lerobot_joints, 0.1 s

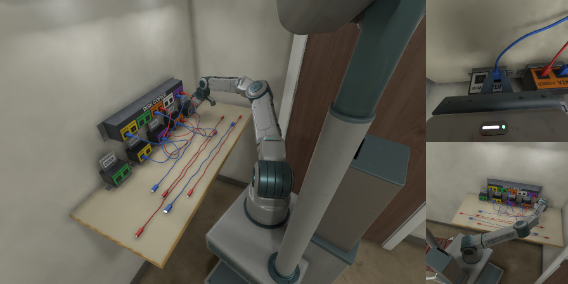R joints 57 70 65 62 -48 50 -24, 738 -312 46, 49 13 -86, -26 97 0, 16. Torso joints 471. Base. Camera -93 442 676, 52 -58 -62, -77 -64 -4
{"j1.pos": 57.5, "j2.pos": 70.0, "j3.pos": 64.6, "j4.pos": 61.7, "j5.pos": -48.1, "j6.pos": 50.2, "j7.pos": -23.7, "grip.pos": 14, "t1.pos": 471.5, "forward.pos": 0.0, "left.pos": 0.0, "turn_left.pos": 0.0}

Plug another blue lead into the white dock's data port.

{"j1.pos": 57.6, "j2.pos": 69.9, "j3.pos": 64.6, "j4.pos": 61.9, "j5.pos": -48.1, "j6.pos": 50.1, "j7.pos": -23.6, "grip.pos": 28, "t1.pos": 471.5, "forward.pos": 0.0, "left.pos": 0.0, "turn_left.pos": 0.0}
